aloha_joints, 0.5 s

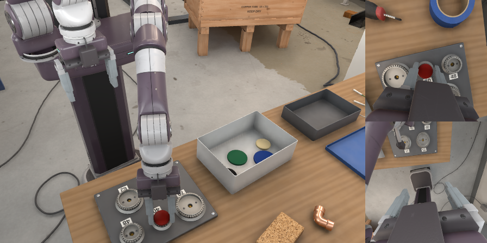R joints -8 12 1 118 0 48 8, 388 -144 286, 0 0 -100, 0 -100 0, 94. L joints -28 86 -4 40 0 38 0, 633 -116 42, 31 -16 -94, -47 -88 0, 39. Torso joints 758. Camera 973 -281 659, -63 42 -65, 56 83 0
[-0.490, 1.496, -0.073, 0.691, -0.007, 0.669, 0.004, 0.41, -0.139, 0.212, 0.020, 2.063, -0.001, 0.846, 0.140, 1.00, 0.758]

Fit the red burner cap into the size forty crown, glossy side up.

[-0.490, 1.482, -0.066, 0.707, -0.005, 0.658, 0.003, 0.55, -0.139, 0.212, 0.020, 2.063, -0.001, 0.847, 0.140, 1.00, 0.758]
